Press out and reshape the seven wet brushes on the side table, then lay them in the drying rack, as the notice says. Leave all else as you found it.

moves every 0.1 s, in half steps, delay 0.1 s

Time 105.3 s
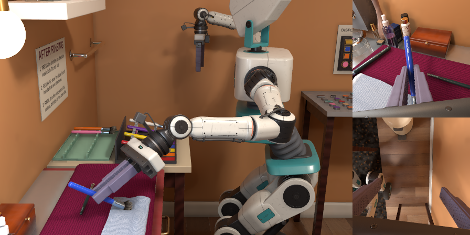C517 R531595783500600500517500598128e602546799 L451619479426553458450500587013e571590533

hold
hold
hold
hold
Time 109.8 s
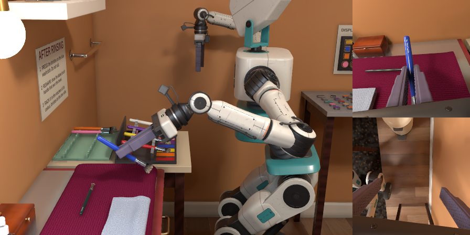C517 R531595783500600500517500598128e602546799 L460610532416553492491501600013e587601536

L500528560502514499500e508504503
L488542535502510499500e502498499
L475548512e496476491
L463540502e481462485
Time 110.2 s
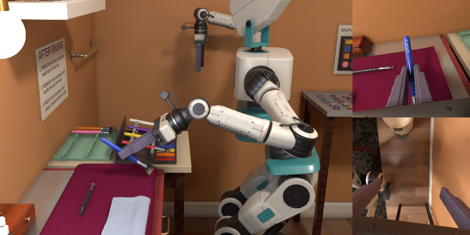C517 R531595783500600500517500598128e602546799 L459618543415553500500500600013e588602537

L456524501e468462484
L447510501e451464486
L438504501e441466489
L436500500e438470492
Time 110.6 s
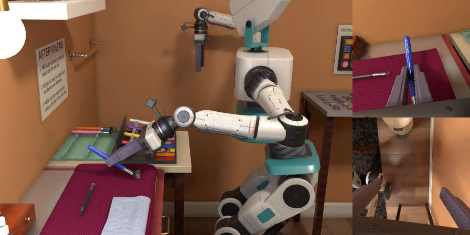C517 R531594783500600500517500598128e602546799 L448623544416553500500500600013e581593534

L435498498e437462495
L436498500e435456498
L434498501
L434498501
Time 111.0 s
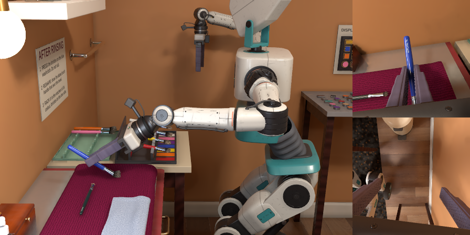C517 R531595783500600500517500598128e602546799 L433623544416554500500500600013e566584532

L437500499
L448494498
L458484500
L471466501
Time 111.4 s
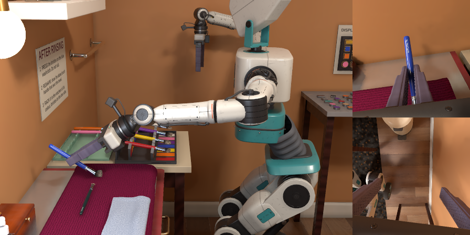C517 R531595783500600500517500598128e602546799 L420622544416554500500500600013e553578535

L484450499
L491454500
L494468501
L496484500
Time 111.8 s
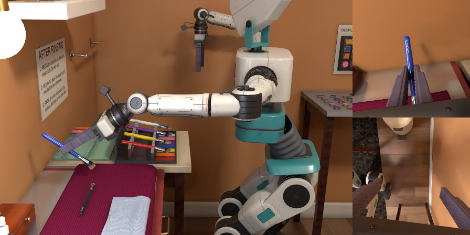C517 R531595783500600500517500598128e602546799 L416613544415553500500500600013e549575536

hold
L500498500501500502500
hold
hold
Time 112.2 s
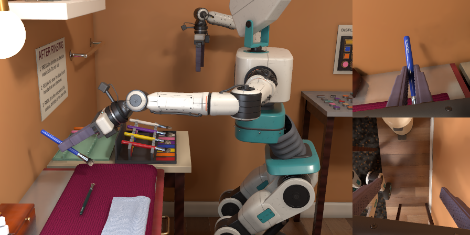C517 R531595783500600500517500598128e602546799 L416611544415553500500500600013e548575536

hold
L511498517501500497500
L522496536499500494500
L533490559498500492500
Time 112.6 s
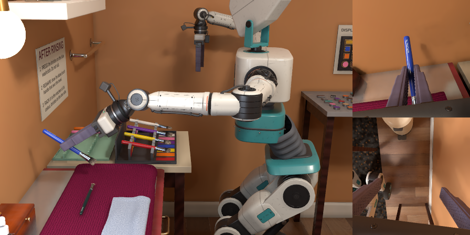C517 R531595783500600500517500598128e602546799 L417611545416554500500499600013e549575536

L542488577501500488500
L545486585500500487500
L547488588499500485500
L548490590500500487500
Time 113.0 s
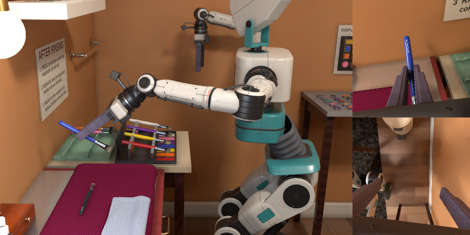C517 R531595783500600500517500598128e602546799 L427608563421561500500500600013e550575536

L548494590500502487500e484480508
L548496590502502486500e477472511
L547498588501500484500
L549504587499500485500
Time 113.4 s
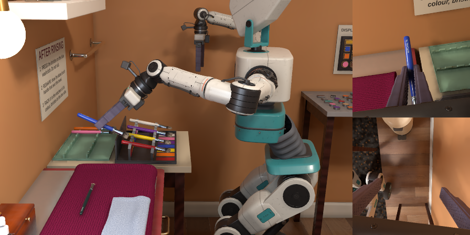C517 R531595783500600500517500598128e602546799 L438607583427569500500500600013e547571537

L550506589500502487500
L550508589500502487500
L548510590500500487500e456458533
L547512588500500487500
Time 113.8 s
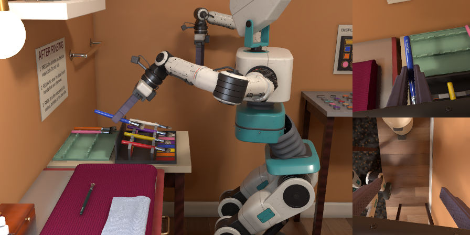C517 R531595783500600500517500598128e602546799 L449608603435576500500500600013e538565542

L549512587500502487500
L549514587501502484500
L548514586500500487500
L546524578500500491500e456468552
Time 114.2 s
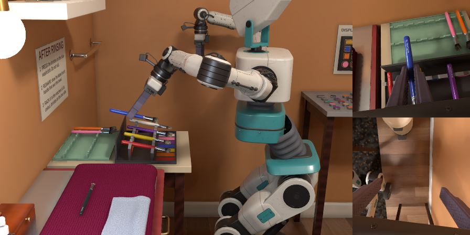C517 R531595783500600501517500598128e602546799 L459611623443582500500500600013e527556551

L545536565501502493500e465478546
L536544543501502497500
L527546523501500502500
L518538509502500504500
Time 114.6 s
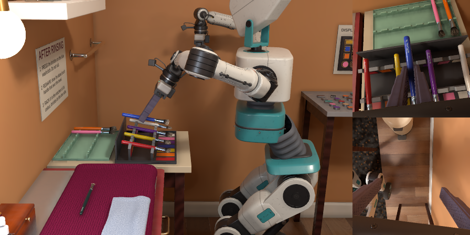C517 R531595783500600500517500598128e602546799 L468619635445584500500501600013e519551562

L511526504
L504512500
hold
L500500500
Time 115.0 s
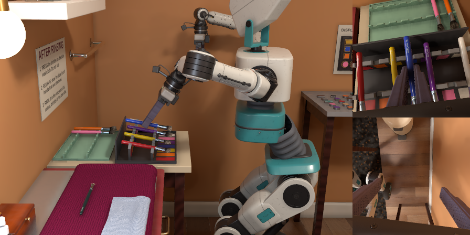C517 R531595783500600500517500598128e602546799 L471624636444583500500500600013e517553562

hold
L500504500
L500518500
L500532500
L500534500
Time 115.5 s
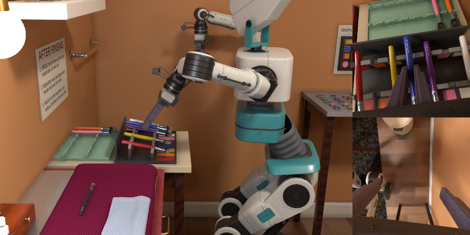C517 R531595783500600500517500598128e602546799 L470627636444583500500500600013e516554563

L500530500
L500524500
L500520500500500500520
L500512500
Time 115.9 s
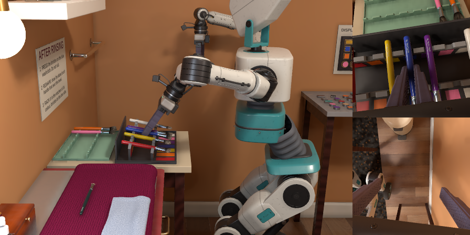C517 R531595783500600500517500598128e602546799 L470633636444583500500500600013e514557563

hold
hold
hold
hold
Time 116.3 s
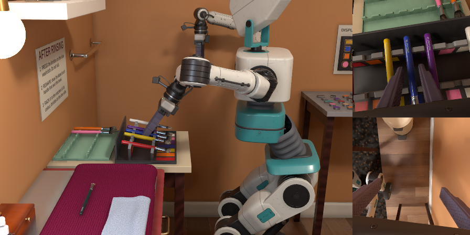C517 R531595783500600500517500598128e602546799 L470634636444583500500500600033e514558564

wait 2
L497480499
L494458501e512476497
L486440502501500497500e515466499
L478430509500500496500e510468506
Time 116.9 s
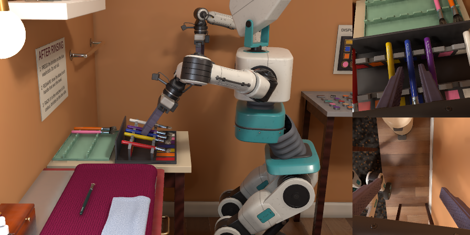C517 R531595783500600500517500598128e602546799 L470629636444583500500500600033e515556563

L463442520499500494500
L449464533499500494500
L435486545499500494500
L426502554501500493500
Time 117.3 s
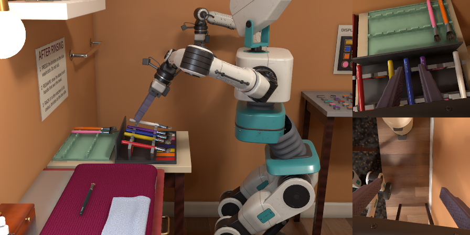C517 R531595783500600500517500598128e602546799 L462617640448585500500500600033e514550568

L421508558501500493500
L420508559501500493500
L418510555499500494500
L418514551500500496500
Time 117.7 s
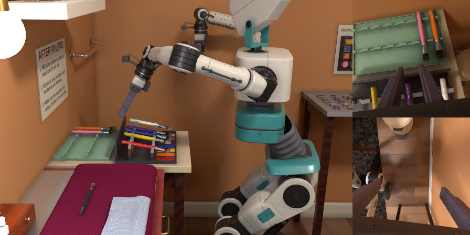C517 R531595783500600501517499598128e602546799 L444618653454589500500500600033e505551584

L418522542502500495500
L421528529500500496500
L433532517501502497500
L445530506501502497500
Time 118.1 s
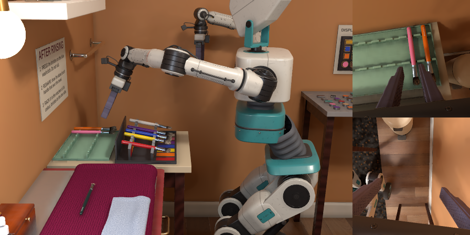C517 R531595783500600501517499598128e602546799 L427622662460591500500500600033e499558602

L460524499
L473516500
L487508500
hold
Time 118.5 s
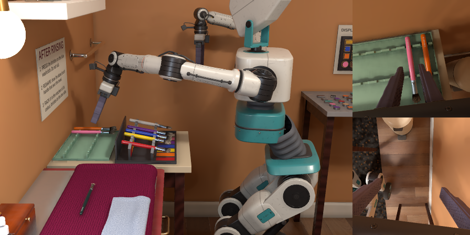C517 R531595783500600500517500598128e602546799 L418628663461592500501500600033e497563610

hold
hold
hold
L497500499
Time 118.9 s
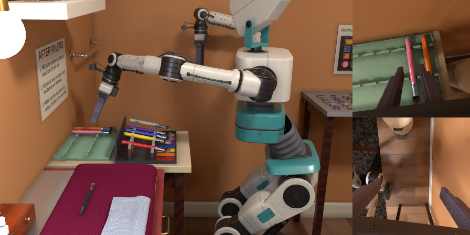C517 R531595783500600500517500598128e602546799 L417628663461592500501500600033e497564610

hold
hold
hold
L498520501
L494542501
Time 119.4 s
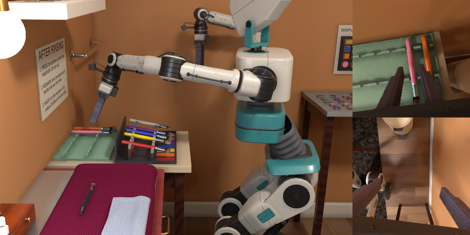C517 R531595783500600500517500598128e602546799 L417628663461592500501500600033e497564610

L487552500
L485548501
L487538500500498500500
L490526498
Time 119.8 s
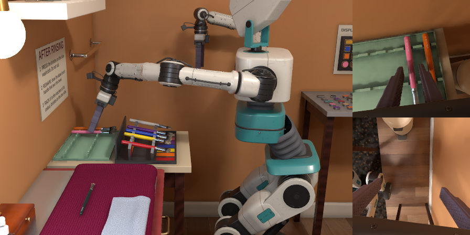C517 R531595783500600500517500598128e602546799 L414638663461592500501500600033e496569612

L494514501
hold
hold
L500500500500500500467
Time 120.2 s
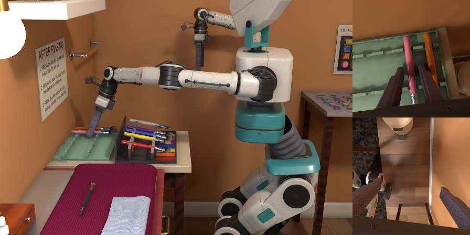C517 R531595783500600500517500598128e602546799 L413642663461592500500500600033e496572614

hold
hold
hold
hold
hold
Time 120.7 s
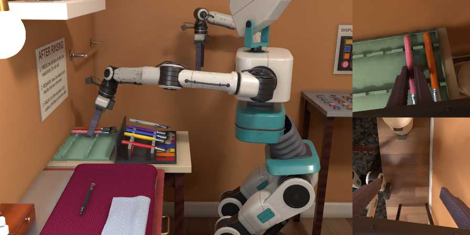C517 R531595783500600500517500598128e602546799 L413642663461592500500500600013e496572614

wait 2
L500478500
L501452497
L501426493
L504414485
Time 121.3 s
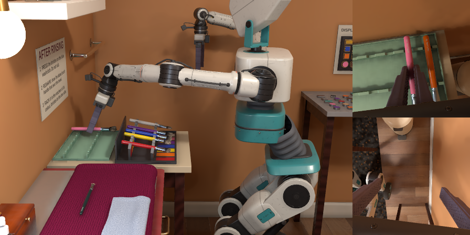C517 R531595783500600500517500598128e602546799 L413637663461592500500500600013e496569614

L509422463499498503500e509448460
L512440438498494505500
L517462416497492508500
L519480402497492508500
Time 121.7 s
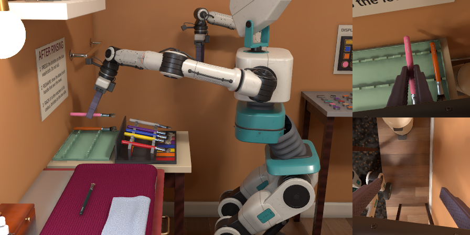C517 R531595783500600500517500598128e602546799 L415620655458591499498500600013e498559605

L521490397497492508500
L521492397497492508500
L522490398497492508500
L521490397497492508500
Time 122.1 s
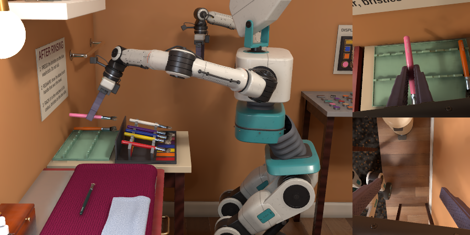C517 R531595783500600500517500598128e602547799 L419617632452587494492502600013e504555582

L521492397497492508500
L521492397497492508500
L519490397497490508500
L522490398497490508500e554508436
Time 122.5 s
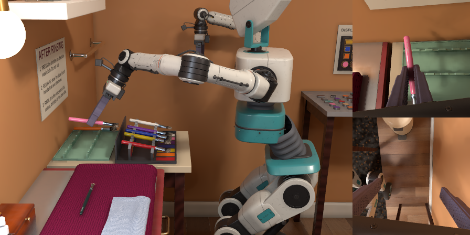C517 R531595783500600500517500598128e602547799 L424614609446583490486503599013e515556564

L522490398495492509500
L521490397495492509500
L521492397497490508500
L521490397498490510500
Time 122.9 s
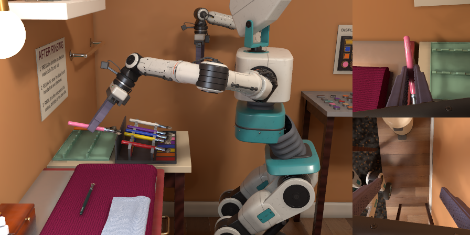C517 R531595783500600500517500598128e602546799 L429612586441579484479504598013e528560550

L521488397496492511500
L521490397496492511500
L521490397497492508500
L521490397497490508500
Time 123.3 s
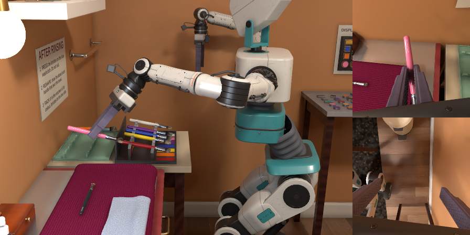C517 R531595783500600500517500598128e602546799 L434610563436574479472504596013e542568539

L522490398498490510500
L521490397496492511500
L521488397496492511500
L523490396495490509500
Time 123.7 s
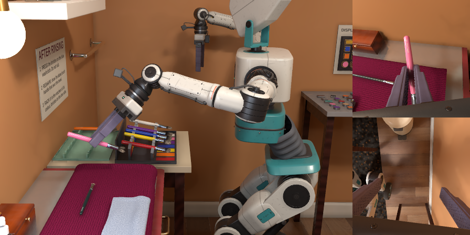C517 R531595783500600500517500598128e602546799 L439608540432569474466503594013e554577534

L524490397498490510500
L522490398498492510500e537534498
L521490397496492511500
L521488397496492511500
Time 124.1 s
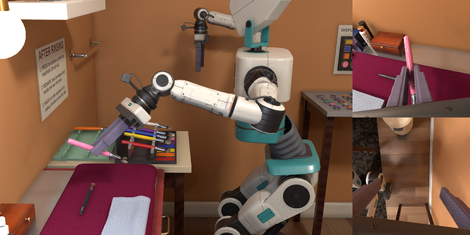C517 R531595783500600500517500598128e602546799 L444605516430563468460502592013e564584533

L524490397495490509500
L523490400495490509500
L522492407497492508500e507516501
L519496420499494507500
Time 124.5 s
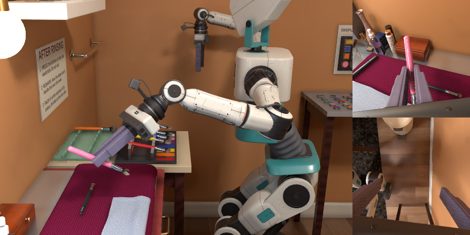C517 R531595783500600500517500598128e602546799 L449603494427557462454501589013e569587533

L511512441499494507500
L509532463498496505500
L504548480
L501554493
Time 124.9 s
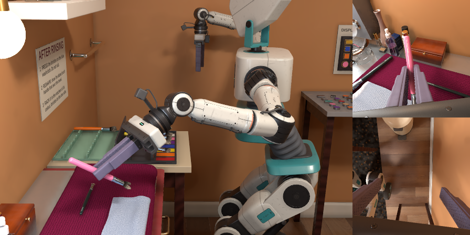C517 R531595783500600500517500598128e602546799 L452606480426553459451500587013e570590533

L497548499
L496538500
L495530498
L495524498e496506502
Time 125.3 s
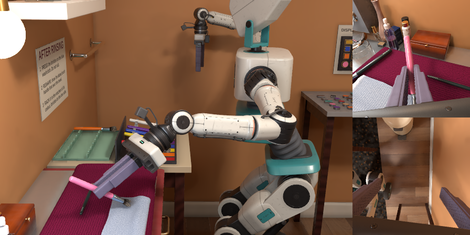C517 R531595783500600500517500598128e602546799 L452616479426553458451500587013e572590533

L497516499
hold
hold
hold
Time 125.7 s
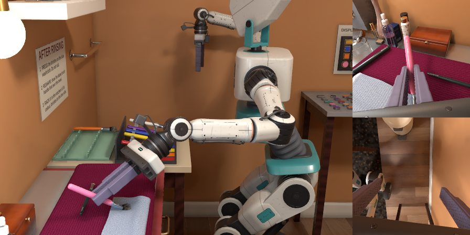C517 R531595783500600500517500598128e602546799 L451620478426553458451500587013e571591533

hold
hold
hold
hold
